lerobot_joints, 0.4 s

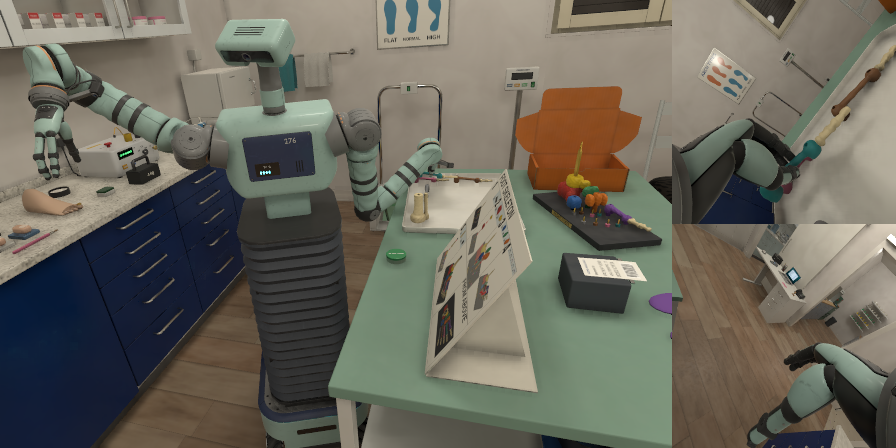R joints 48 129 -20 111 141 -77 42, 390 -402 396, 0 0 -100, 100 0 0, 81, tips 13 -10 103, 18 89 104, 3 90 105. L joints -8 -1 111 125 6 -109 70, -247 550 59, -36 4 -93, 86 -38 -35, 6, tips 13 -30 104, 17 -48 106, 3 -49 105. Torso joints 248. Base. Camera 1216 57 600, -90 7 -44, 11 99 -8
{"right_j1.pos": 48.2, "right_j2.pos": 129.0, "right_j3.pos": -19.6, "right_j4.pos": 110.8, "right_j5.pos": 141.0, "right_j6.pos": -77.3, "right_j7.pos": 42.1, "right_grip.pos": 100, "right_thumb_x.pos": 12.6, "right_thumb_y.pos": -10.4, "right_thumb_z.pos": 103.3, "right_index_x.pos": 17.8, "right_index_y.pos": 89.0, "right_index_z.pos": 104.3, "right_middle_x.pos": 3.4, "right_middle_y.pos": 89.6, "right_middle_z.pos": 105.3, "left_j1.pos": -8.0, "left_j2.pos": -0.8, "left_j3.pos": 110.8, "left_j4.pos": 124.9, "left_j5.pos": 5.7, "left_j6.pos": -108.9, "left_j7.pos": 70.4, "left_grip.pos": 7, "left_thumb_x.pos": 12.5, "left_thumb_y.pos": -29.8, "left_thumb_z.pos": 104.1, "left_index_x.pos": 17.4, "left_index_y.pos": -47.8, "left_index_z.pos": 105.6, "left_middle_x.pos": 3.4, "left_middle_y.pos": -48.7, "left_middle_z.pos": 105.1, "t1.pos": 247.7, "forward.pos": 0.0, "left.pos": 0.0, "turn_left.pos": 0.0}

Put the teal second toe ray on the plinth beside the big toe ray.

{"right_j1.pos": 47.7, "right_j2.pos": 128.9, "right_j3.pos": -18.9, "right_j4.pos": 110.9, "right_j5.pos": 140.9, "right_j6.pos": -77.5, "right_j7.pos": 42.5, "right_grip.pos": 100, "right_thumb_x.pos": 12.6, "right_thumb_y.pos": -10.3, "right_thumb_z.pos": 103.3, "right_index_x.pos": 17.8, "right_index_y.pos": 89.0, "right_index_z.pos": 104.3, "right_middle_x.pos": 3.4, "right_middle_y.pos": 89.6, "right_middle_z.pos": 105.3, "left_j1.pos": -6.9, "left_j2.pos": 4.4, "left_j3.pos": 114.2, "left_j4.pos": 127.5, "left_j5.pos": 7.8, "left_j6.pos": -114.5, "left_j7.pos": 66.2, "left_grip.pos": 0, "left_thumb_x.pos": 13.8, "left_thumb_y.pos": -40.8, "left_thumb_z.pos": 100.4, "left_index_x.pos": 17.3, "left_index_y.pos": -41.3, "left_index_z.pos": 103.0, "left_middle_x.pos": 3.6, "left_middle_y.pos": -46.5, "left_middle_z.pos": 104.0, "t1.pos": 247.7, "forward.pos": 0.0, "left.pos": 0.0, "turn_left.pos": 0.0}
